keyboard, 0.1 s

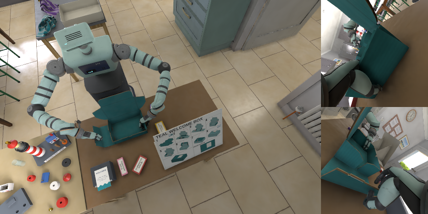R -448 1039 295, 22 97 -14, 96 -23 -13, 14, tips 17 21 88, 14 59 92, 5 37 63. L -152 1082 400, -4 94 -34, 92 17 36, 10, tips 11 -26 104, 18 -47 104, 3 -49 104. Base. Camera 1878, -3 89 45, 100 4 0

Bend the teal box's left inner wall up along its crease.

R> d6 r1 w3 x12 L> x10
